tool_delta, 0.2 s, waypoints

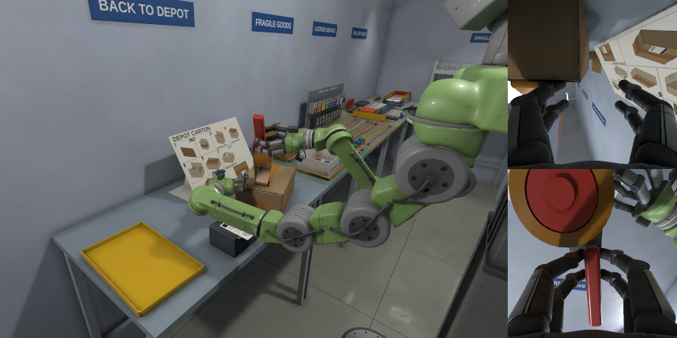R 35 309 921, -91 15 38, -30 39 -87, 15, tips 18 -15 146, 18 16 146, -18 16 146, -18 -15 146. L -66 485 975, 31 15 94, -95 0 31, 77, tips 19 46 147, 18 -47 146, -18 -46 146, -18 46 146. Base. Camera 614, 1 41 91, 100 -3 0

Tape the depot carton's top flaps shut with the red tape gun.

R487566498501500487485t500532481i500458472m500458473r500541473 L507500500500502499499t500500501i500501500m500500500r500501500 B500500500
